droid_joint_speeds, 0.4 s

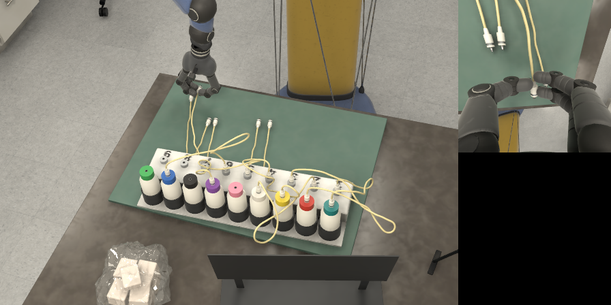R joints 111 54 -129 117 -72 -5 -106, 648 -419 63, 2 -16 -99, -25 -96 15, 2, tips 0 -14 158, 15 7 159, -15 14 160. Torso joints 785. Base. Camera 2120 -38 1548, -63 -13 -77, -10 99 -8

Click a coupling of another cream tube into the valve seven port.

[0.18, 0.06, 0.09, 0.10, -0.15, 0.06, 0.41, 1.00, 0.000, 0.005, -0.004, 0.000, -0.008, -0.001, 0.000, -0.006, -0.004, 0.000, 0.000, 0.000, 0.000]
